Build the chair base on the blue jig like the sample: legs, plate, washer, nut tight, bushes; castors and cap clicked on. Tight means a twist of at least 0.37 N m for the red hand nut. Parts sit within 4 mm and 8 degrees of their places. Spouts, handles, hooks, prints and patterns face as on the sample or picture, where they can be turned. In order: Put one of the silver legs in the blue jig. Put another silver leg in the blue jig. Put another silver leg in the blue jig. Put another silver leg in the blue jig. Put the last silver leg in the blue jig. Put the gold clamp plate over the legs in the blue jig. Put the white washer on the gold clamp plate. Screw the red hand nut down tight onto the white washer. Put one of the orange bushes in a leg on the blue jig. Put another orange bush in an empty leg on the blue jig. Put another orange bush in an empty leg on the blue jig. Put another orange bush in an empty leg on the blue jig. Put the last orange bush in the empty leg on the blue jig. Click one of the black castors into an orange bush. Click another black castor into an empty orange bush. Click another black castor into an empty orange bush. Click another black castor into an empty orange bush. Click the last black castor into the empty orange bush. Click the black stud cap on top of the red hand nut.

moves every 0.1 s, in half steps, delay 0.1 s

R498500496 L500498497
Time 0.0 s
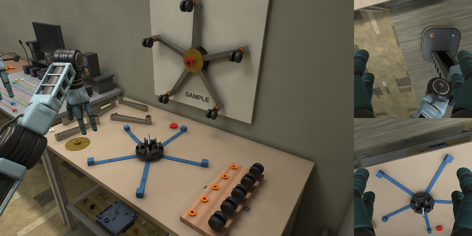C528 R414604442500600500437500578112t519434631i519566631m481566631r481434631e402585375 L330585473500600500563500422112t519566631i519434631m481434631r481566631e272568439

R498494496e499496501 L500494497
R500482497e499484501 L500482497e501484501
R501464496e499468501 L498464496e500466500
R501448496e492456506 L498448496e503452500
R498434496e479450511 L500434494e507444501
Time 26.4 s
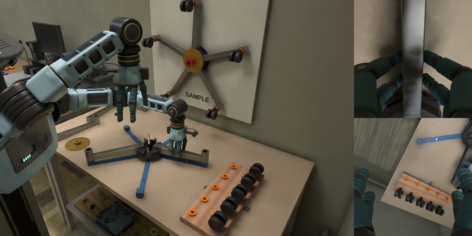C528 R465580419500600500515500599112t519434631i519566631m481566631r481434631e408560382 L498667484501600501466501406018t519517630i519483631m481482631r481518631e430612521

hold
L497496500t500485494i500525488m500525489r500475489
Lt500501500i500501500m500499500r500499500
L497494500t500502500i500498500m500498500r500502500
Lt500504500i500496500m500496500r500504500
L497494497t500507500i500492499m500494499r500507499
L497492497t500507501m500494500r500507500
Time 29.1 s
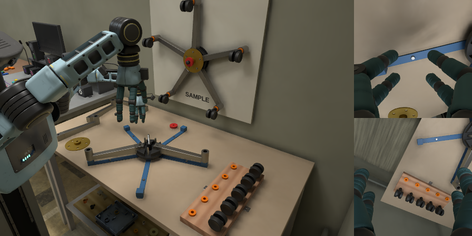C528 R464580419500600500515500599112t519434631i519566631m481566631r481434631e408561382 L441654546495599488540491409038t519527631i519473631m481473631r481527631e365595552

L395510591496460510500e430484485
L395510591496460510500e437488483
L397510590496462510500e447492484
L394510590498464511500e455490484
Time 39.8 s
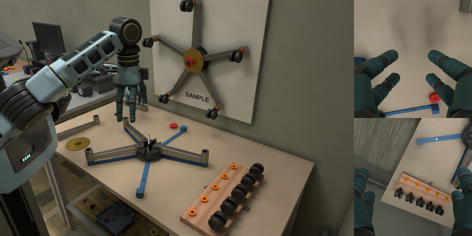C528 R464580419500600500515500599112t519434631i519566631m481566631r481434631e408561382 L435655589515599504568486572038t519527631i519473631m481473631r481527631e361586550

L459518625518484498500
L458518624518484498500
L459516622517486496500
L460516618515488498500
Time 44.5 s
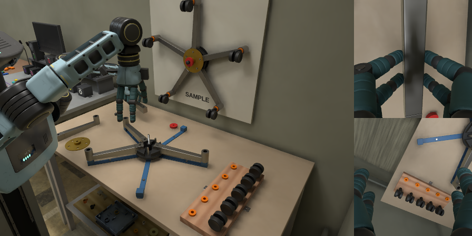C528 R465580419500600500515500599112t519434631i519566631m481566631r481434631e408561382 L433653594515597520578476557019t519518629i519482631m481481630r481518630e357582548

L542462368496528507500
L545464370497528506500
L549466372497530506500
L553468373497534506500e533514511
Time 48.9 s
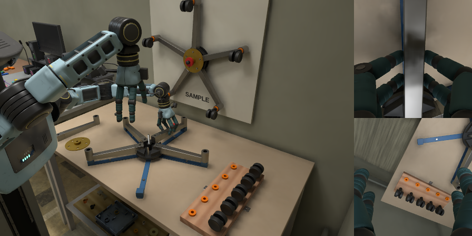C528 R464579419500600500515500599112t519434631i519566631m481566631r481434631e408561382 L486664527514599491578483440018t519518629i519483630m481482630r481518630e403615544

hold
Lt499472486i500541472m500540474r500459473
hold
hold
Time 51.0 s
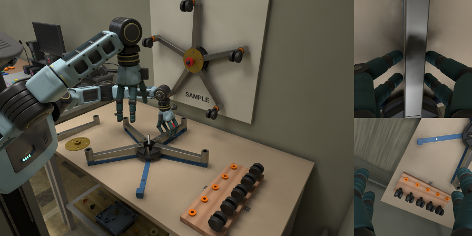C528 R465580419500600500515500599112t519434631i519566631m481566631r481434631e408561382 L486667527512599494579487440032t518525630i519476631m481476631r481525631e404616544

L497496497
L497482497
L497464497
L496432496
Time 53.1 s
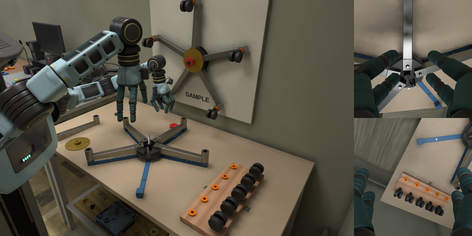C528 R465580420499600500513501599112t519434631i519566631m481566631r481434631e408560379 L479630522511599494581487442037t518527631i519473631m481473631r481527631e403609539

B497448550
B497441557
B498438561
B498439560
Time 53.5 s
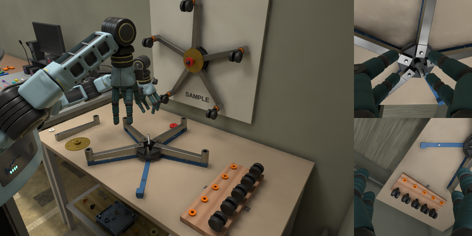C528 R460579414500600500498500600112t519434631i519566631m481566631r481434631e411560366 L459629517513599496588487455037t518527631i519473631m481473631r481527631e381609523

B498443556
B497451548
B498463537
B498477523
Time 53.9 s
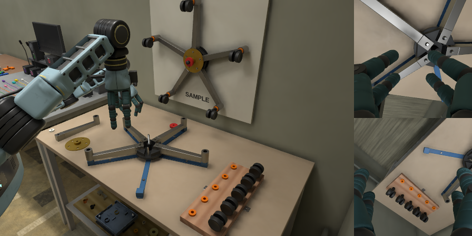C528 R457580409500600500482500598112t519434631i519566631m481566631r481434631e416561356 L440629511513599498594487469037t518527631i519473631m481473631r481527631e363609507

hold
hold
hold
hold
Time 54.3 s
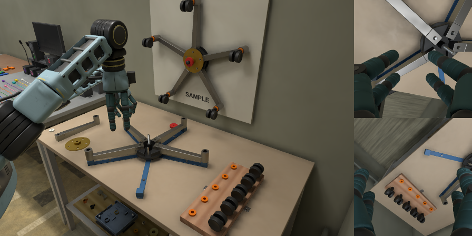C528 R457580410500600500479500598112t519434631i519566631m481566631r481434631e416561355 L437629511513599498595487472037t518527631i519473631m481473631r481527631e362609505

hold
hold
hold
hold
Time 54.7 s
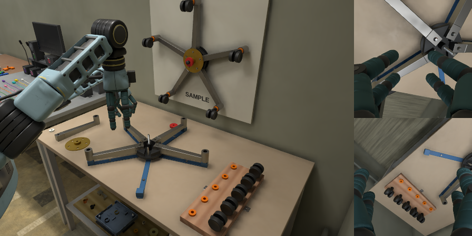C528 R457579409500600500480500598112t519434631i519566631m481566631r481434631e416561355 L437629510513599498595487472037t518527631i519473631m481473631r481527631e362609505

L496500502
L483504504
L467510510
L439522523500502500500
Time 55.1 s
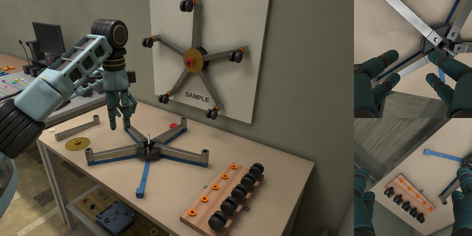C528 R457580409500600500479500598112t519434631i519566631m481566631r481434631e416561355 L436630511513599498595487472037t518527631i519473631m481473631r481527631e359608505

L415530534501504501500
L399538543501506501500
L390542546501508501500
L389544548500508503500
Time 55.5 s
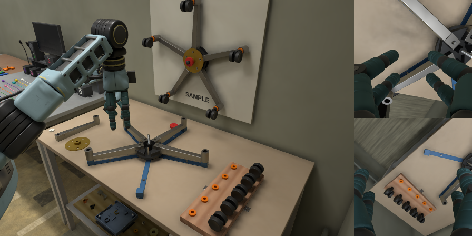C528 R457580410500600500479500598112t519434631i519566631m481566631r481434631e416561355 L422635518513599499594488469037t518527631i519473631m481473631r481527631e339599506

L388544549500510503500
L388544549502510504500
R498500496 L386544551502512504500e432452465
L388544552503516506500
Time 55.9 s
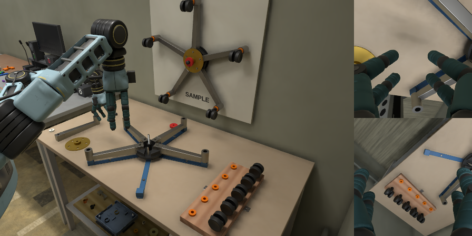C528 R457580409500600500479500598112t519434631i519566631m481566631r481434631e416561355 L403644526511599499593489464037t518527631i519473631m481473631r481527631e323585500

L386544554502518507500
L388542555503522508500
L389540553503526508500
L389536553503530508500
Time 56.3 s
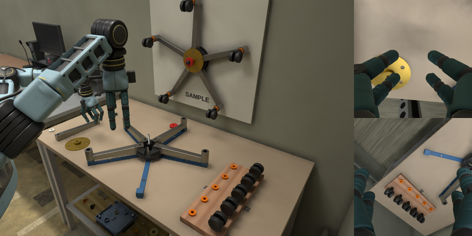C528 R457580409500600500479500598112t519434631i519566631m481566631r481434631e416561355 L384651536507600499588493453037t518527631i519473631m481473631r481527631e316582495

L388534555503532511500
L389532553502528510500
L395530548503524508500
L415526537503516506500
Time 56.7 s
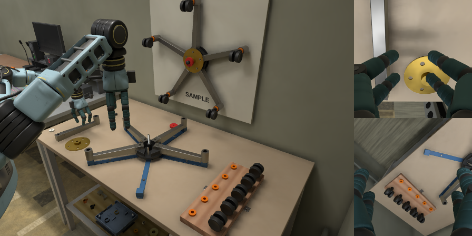C528 R457580409500600500479500598112t519434631i519566631m481566631r481434631e416561355 L365658546502600499579498439037t518527631i519473631m481473631r481527631e312581493

L437520524
L464512513
hold
hold
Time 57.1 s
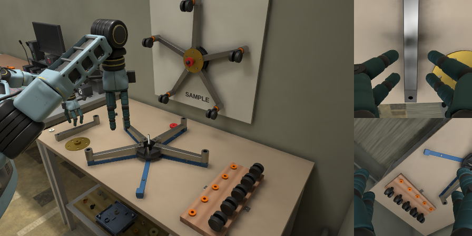C528 R457580409500600500479500598112t519434631i519566631m481566631r481434631e416561355 L355661551500600500575500434037t518527631i519473631m481473631r481527631e311581492

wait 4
L500500497
hold
hold
hold
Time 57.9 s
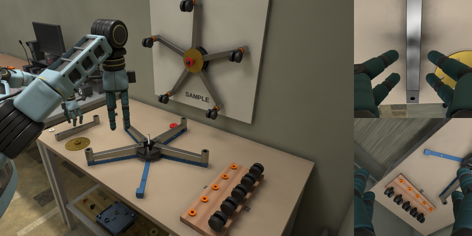C528 R457580409500600500479500598112t519434631i519566631m481566631r481434631e416561355 L355662551500600500576500434037t518527631i519473631m481473631r481527631e311581492

L500510497
L500526497500502500500
L499544499
L500554500
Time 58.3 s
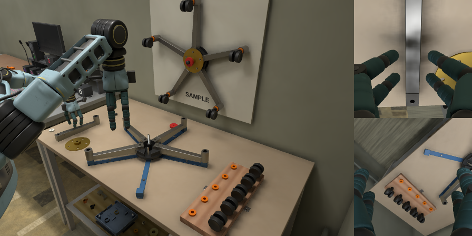C528 R457580409500600500479500598112t519434631i519566631m481566631r481434631e416561355 L355665551500600500575500434037t518527631i519473631m481473631r481527631e312582493

L499550499
L500538497500500500500t500495500i500505500m500505500r500495500
L500522497
L498512496t500495500i500505500m500505500r500495500
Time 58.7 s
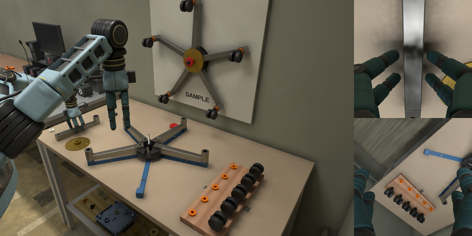C528 R457580409500600500479500598112t519434631i519566631m481566631r481434631e416561355 L355673551500600499575500434031t518523631i519477631m481476631r481524631e314584495

Lt500495500i500505500m500505500r500495500
Lt500495500i500505500m500505500r500495500
Lt500495500i500505500m500505500r500495500
L499498499t500499500i500502500m500501500r500498500
Lt500488495i500519492m500519492r500481492
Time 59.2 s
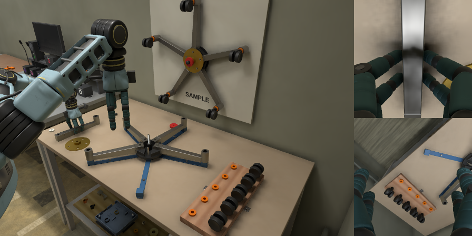C528 R457580409500600500479500598112t519434631i519566631m481566631r481434631e416561355 L355674551500600500575500434022t518519631i519480632m481480631r481520631e314584495

Lt500477489i500536480m500535481r500465481
Lt500470483i500544469m500544470r500457470
L499494499
L500482497e494502497
L503468494500504500500e491500495
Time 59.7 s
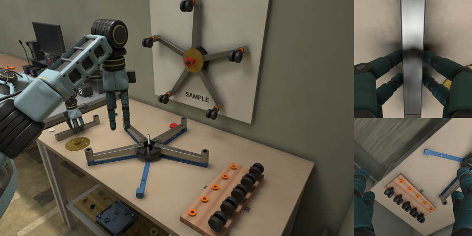C528 R457580409500600500479500598112t519434631i519566631m481566631r481434631e416561355 L355674551500600499575500434018t518517630i519482631m481482631r481518630e314585495

L516458485501514499500
L530454470500528500500
L546454458500538500500
L554458452500544500500
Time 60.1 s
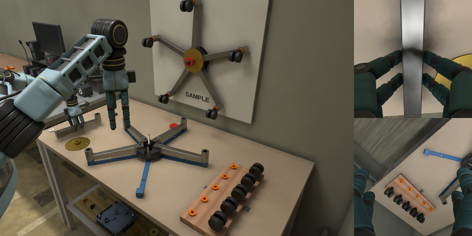C528 R457579409500600500479500598112t519434631i519566631m481566631r481434631e416561355 L360667547500600499566500425018t518517630i519482631m481482631r481518630e312583494

L558464448501546499500
L561468445501548499500
L561470442500548500500
L564472439499548499500
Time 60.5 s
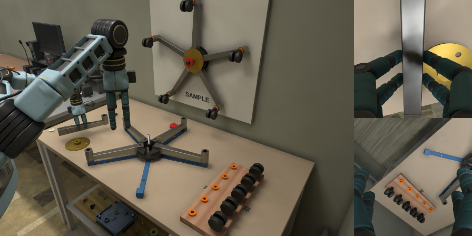C528 R457580409500600500479500598112t519434631i519566631m481566631r481434631e416561355 L370662538499600500542500409018t518517630i519482631m481482631r481518630e313582494

L565472435499546499500
L566474433500546497500
L569474430501548499500
L570474429500548500500
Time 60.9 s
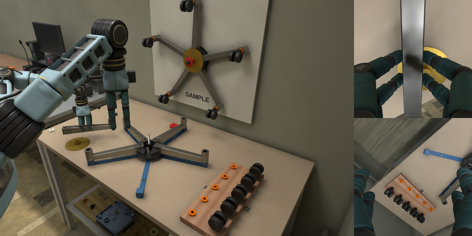C528 R457580409500600500479500598112t519434631i519566631m481566631r481434631e416561355 L382659528499600500516500401018t518517630i519482631m481482631r481518630e315583495

L572474427499548499500e529528524
L573474426499546499500
L576476423499546499500
L577476421500546500500
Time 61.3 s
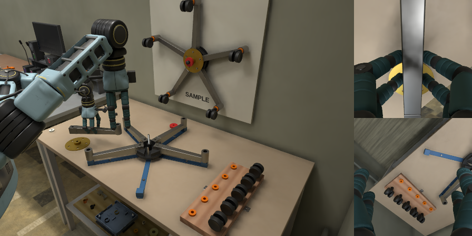C528 R457580409500600500479500598112t519434631i519566631m481566631r481434631e416561355 L394655515499600500487500401018t518517630i519482631m481482631r481518630e321587499

L578478420499548499500
L580478418500548497500
L581478417500548497500
L581478417500546497500
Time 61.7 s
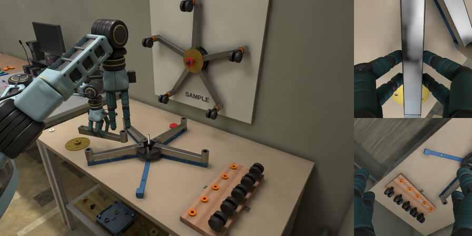C528 R457580409500600500479500598112t519434631i519566631m481566631r481434631e416561355 L408652502499600501460500408018t518517630i519482631m481482631r481518630e332595505

L581480417499548499500
L581482417499548499500
L582484418499548499500
L581484420500546500500
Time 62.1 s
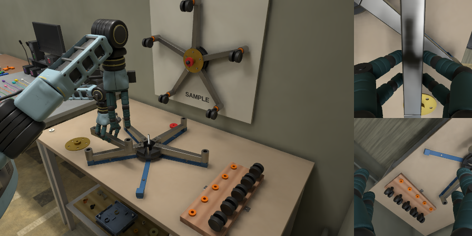C528 R457580409500600500479500598112t519434631i519566631m481566631r481434631e416561355 L422650488499600500436500423018t518517630i519482631m481482631r481518630e350607506

L581484422500546500500e612546480
L580486424500546500500
L577490430500548497500
L576492434500548497500e588506469
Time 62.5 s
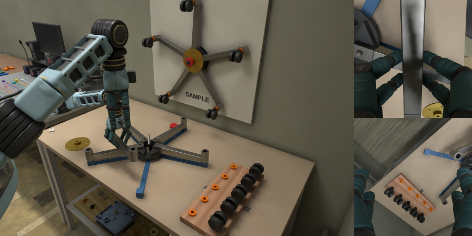C528 R457580409500600500479500598112t519434631i519566631m481566631r481434631e416560355 L436649475498600501417499444018t518517630i519482631m481482631r481518630e369614502

L574494440500548497500e581494468
L571496446499546499500e576482467
L567498453499546499500e570486464
L565500459499546499500e563490463
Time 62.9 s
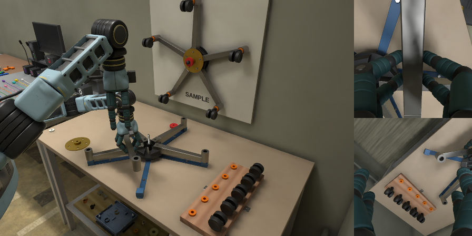C528 R457580409500600500479500598112t519434631i519566631m481566631r481434631e416560355 L449649466498600501405499469018t518517630i519482631m481482631r481518630e382613496

L561506466499548499500e555496463
L555510475500546497500
L545514484500540497500
L533516490500530497500
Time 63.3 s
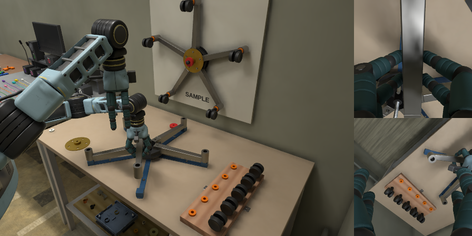C528 R457580409500600500479500598112t519434631i519566631m481566631r481434631e416560355 L459651461499600501400499496018t518517630i519482631m481482631r481518630e391612490

L518510495499518499500
hold
hold
hold
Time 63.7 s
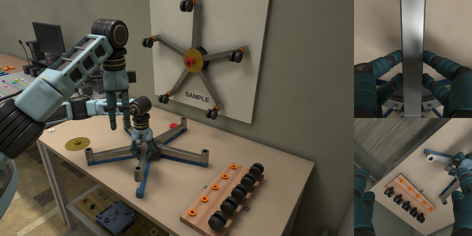C528 R457580409500600500479500598112t519434631i519566631m481566631r481434631e416560355 L462653461499600500400499504018t518517630i519482631m481482631r481518630e393612489

hold
hold
Lt500472485i500543469m500543470
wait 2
L494500497500502497500
L494508497
L494512497
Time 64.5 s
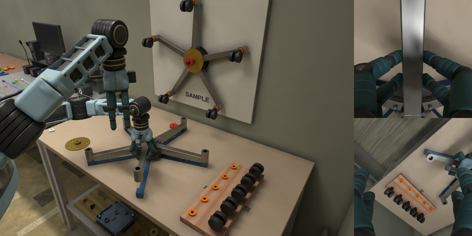C528 R457580409500600500479500598112t519434631i519566631m481566631r481434631e416560355 L462654461500600500400500505018t518517630i519482631m481482631r481518630e392613489

L497512497
L499512499
L499516499
L497520497
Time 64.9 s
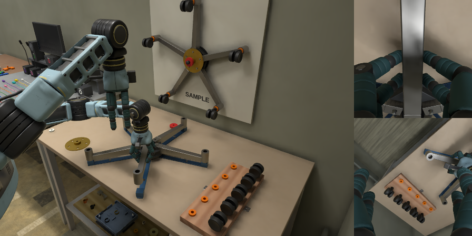C528 R457580409500600500479500598112t519434631i519566631m481566631r481434631e416560355 L462658461500600500400500505018t518517630i519482631m481482631r481518630e391614489

L497526497
L497530497
L497530497
L497526497
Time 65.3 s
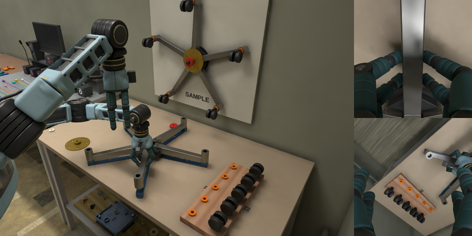C528 R457580409500600500479500598112t519434631i519566631m481566631r481434631e416560355 L462664461500600500400500505018t518517630i519482631m481482631r481518630e391616489

L500516497
L499508499
L497502497
L497498497
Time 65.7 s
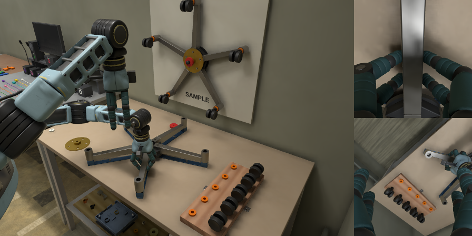C528 R457580409500600500479500598112t519434631i519566631m481566631r481434631e416560355 L462667461500600500400500505018t518517630i519482631m481482631r481518630e390617489

hold
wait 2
L500498497500498500500t500479490i500535479m500535480r500467481
L500496497t500492497i500513495m500513495r500488495
L499494499t500501500i500499500m500499500r500501500
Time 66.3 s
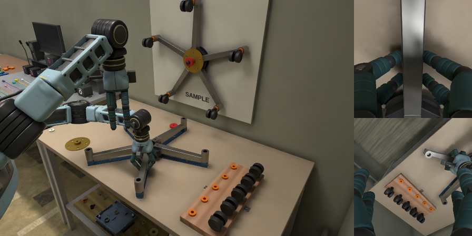C528 R457579409500600500479500598112t519434631i519566631m481566631r481434631e416560355 L462667461500600500400500504019t518518630i519482631m481482631r481518631e391618489

Lt500503500i500497500m500497500r500503500
Lt500504500i500495500m500495500r500504500
L497494497t500507500i500492500m500493500r500507500
L497492497i500494500
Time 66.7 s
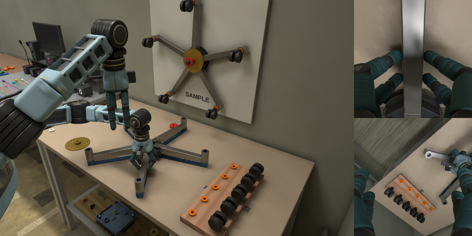C528 R457580409500600500479500598112t519434631i519566631m481566631r481434631e416560355 L462666461500600500400500504030t518523630i519477631m481476631r481523631e391617489

L497480497t500504501m500497500
L496464499m500499500
L486454506500496500500
L468450517500490500500t500495500i500505500m500505500r500496500
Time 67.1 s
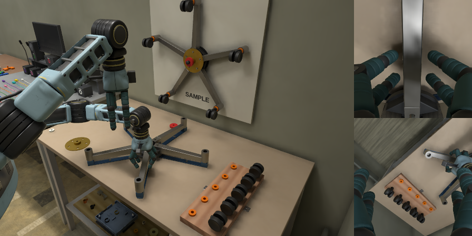C528 R457580409500600500479500598112t519434631i519566631m481566631r481434631e416560355 L461662461500600500400500503038t518527631i519473631m481473631r481527631e390616490

L439456537500482500500
L413466554500472500500i500505500r500496500
L394478566500464500500t500496499i500505499m500505499r500495499
L386486572500460500500t500489496i500515495m500515495r500485495
